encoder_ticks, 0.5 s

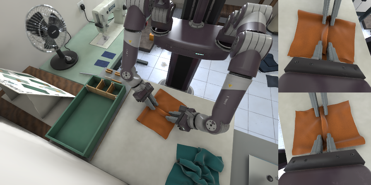R joints 4 35 36 84 -107 -44 -144, 491 -68 20, 16 66 -74, 97 -23 0, 19. L joints -1 54 26 58 -130 -66 -135, 517 28 20, -18 -70 -69, -97 25 0, 20. Torso joints 687. Base. Camera 814 15 657, -49 -25 -84, -39 92 -4
2090,2452,2457,3006,835,1547,405,19,2042,2666,2347,2707,570,1295,510,20,687,0,0,2048

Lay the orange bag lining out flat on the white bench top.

2089,2455,2460,3004,838,1550,402,10,2041,2666,2350,2709,568,1304,511,11,686,0,0,2048
